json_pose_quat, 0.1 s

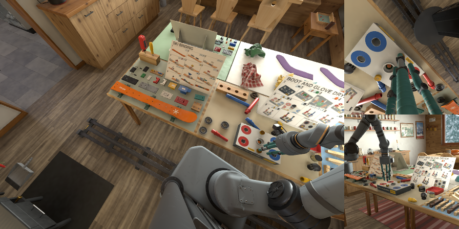R 402 -168 117, 0 0 -100, -99 -14 0, 36. Base. Camera -10 205 827, 35 25 -90, 58 -81 0
{"arm": {"position": [0.402, -0.168, 0.117], "rotation": [0.000, 0.754, -0.657, 0.000], "gripper": 0.036}, "base": [0.000, 0.000, 0.000]}

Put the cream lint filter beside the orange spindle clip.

{"base": [0.001, -0.007, 0.000]}
